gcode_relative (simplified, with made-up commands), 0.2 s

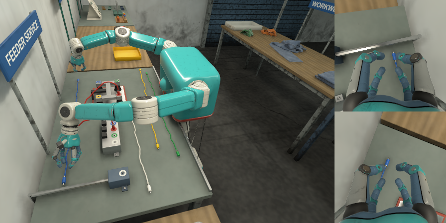R 662 -380 124, 18 -44 -88, -89 31 -33, 37, tips 0 -25 123, 25 0 123, 0 25 123, -26 0 123. L 643 412 104, 23 47 -85, 77 44 45, 37, tips 0 25 123, 25 0 123, 0 -25 123, -25 0 123. Base. Camera 416 953 782, -24 -74 -63, -97 25 7

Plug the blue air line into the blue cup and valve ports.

T1 G91 G1 X15.7 Y-16.3 Z-29.8 A-6.1 B-2.2 C1.1 S37.4
T2 G91 G1 X20.1 Y-10.6 Z-16.2 A6.5 B1.8 C-3.8 S37.4
